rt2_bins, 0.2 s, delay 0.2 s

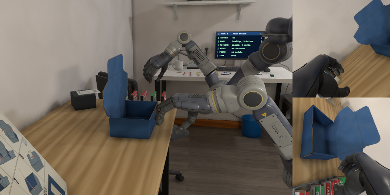R 581 -336 964, 35 -20 -92, 64 76 7, 38, tips 15 20 125, 21 74 125, 4 73 125, -13 74 121, -28 76 109. L 455 210 953, 53 -9 -84, -83 14 -54, 38, tips 15 -20 125, 21 -73 125, 4 -73 125, -12 -74 122, -27 -76 109. Base. Camera 391 929 1238, 17 -95 -27, -98 -17 -1

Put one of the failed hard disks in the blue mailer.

0 118 110 118 132 135 83 154 128 128 128 128 128 128 128 128 128 128 128 128 128 128 128 128 128 128 128 128 128 154 128 128 128 128 128 128 128 128 128 128 128 128 128 128 128 128 128 128
